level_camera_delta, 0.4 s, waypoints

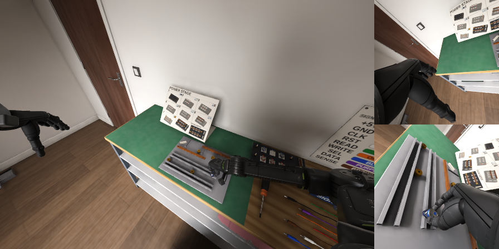R 138 631 341, 1 100 0, -58 0 81, 7, tips 13 25 105, 14 51 106, 5 37 54, -8 34 49, -18 33 44. L -376 260 241, 0 100 0, 13 0 -99, 81, tips 13 10 103, 18 -89 104, 3 -90 105, -11 -90 102, -24 -88 86. Base. Camera 664, 0 65 76, 100 0 0

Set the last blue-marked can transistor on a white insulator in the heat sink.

R499463500500500500493t501513496i502488496m500501499r500501499l500501499 L500500500500500500500 B500500500
